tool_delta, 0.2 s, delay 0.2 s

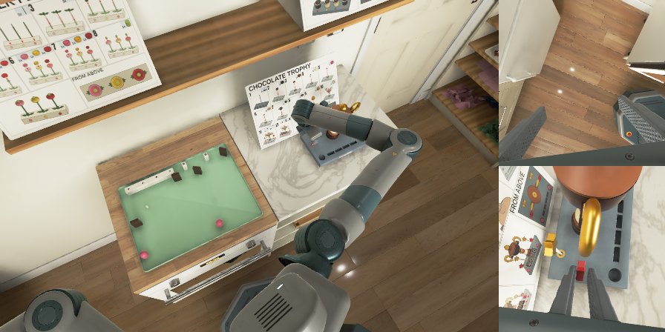R 257 1117 699, 31 94 15, 44 -1 -90, 20. L -660 991 -234, 0 100 0, 52 0 85, 128. Base. Camera 2063, -1 89 46, 100 2 0

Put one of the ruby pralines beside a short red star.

R428505450499500503500 L500500500500500500500 B500500500
